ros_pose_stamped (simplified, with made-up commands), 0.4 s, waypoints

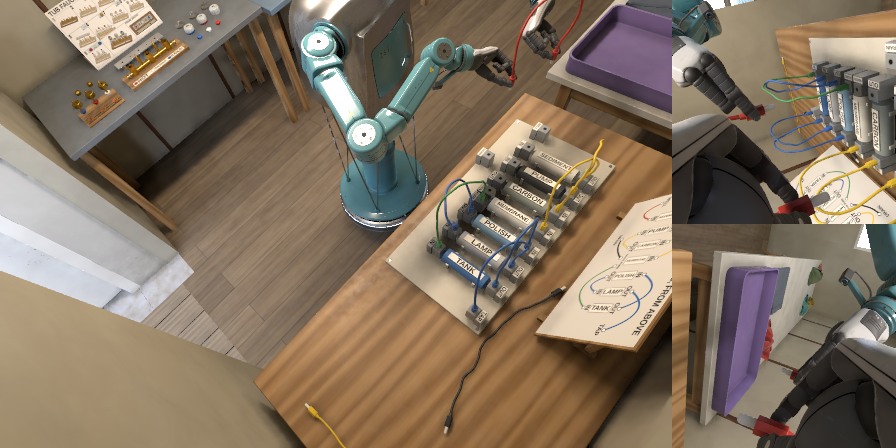R 517 -31 333, 87 -1 -50, 1 100 0, 3, tips 15 35 124, 16 60 125, 7 45 62. L 575 103 331, 81 -30 -51, 34 94 0, 3, tips 16 -34 124, 16 -59 125, 7 -45 62. Base. Camera 726 -888 1147, -41 29 -87, 81 55 -20
right_pose: {position: {x: 0.5166, y: -0.0307, z: 0.3330}, orientation: {x: 0.005, y: 0.866, z: -0.005, w: 0.499}}
right_gripper: {position: 0.0027}
right_thumb: {thumb_x: 0.0154, thumb_y: 0.0351, thumb_z: 0.1239}
right_index: {index_x: 0.0156, index_y: 0.0602, index_z: 0.1249}
right_middle: {middle_x: 0.0068, middle_y: 0.0453, middle_z: 0.0624}
left_pose: {position: {x: 0.5754, y: 0.1033, z: 0.3314}, orientation: {x: 0.151, y: 0.855, z: -0.087, w: 0.489}}
left_gripper: {position: 0.0030}
left_thumb: {thumb_x: 0.0156, thumb_y: -0.0337, thumb_z: 0.1237}
left_index: {index_x: 0.0158, index_y: -0.0586, index_z: 0.1248}
left_middle: {middle_x: 0.0069, middle_y: -0.0446, middle_z: 0.0625}
base: {forward: 0.0000, left: 0.0000, turn_left: 0.000}

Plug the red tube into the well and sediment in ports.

right_pose: {position: {x: 0.5144, y: -0.0327, z: 0.2259}, orientation: {x: 0.009, y: 0.868, z: 0.002, w: 0.497}}
right_gripper: {position: 0.0000}
right_thumb: {thumb_x: 0.0168, thumb_y: 0.0502, thumb_z: 0.1189}
right_index: {index_x: 0.0184, index_y: 0.0452, index_z: 0.1196}
right_middle: {middle_x: 0.0068, middle_y: 0.0455, middle_z: 0.0625}
left_pose: {position: {x: 0.5621, y: 0.1031, z: 0.2241}, orientation: {x: 0.151, y: 0.850, z: -0.087, w: 0.497}}
left_gripper: {position: 0.0000}
left_thumb: {thumb_x: 0.0169, thumb_y: -0.0487, thumb_z: 0.1187}
left_index: {index_x: 0.0186, index_y: -0.0440, index_z: 0.1193}
left_middle: {middle_x: 0.0069, middle_y: -0.0446, middle_z: 0.0624}
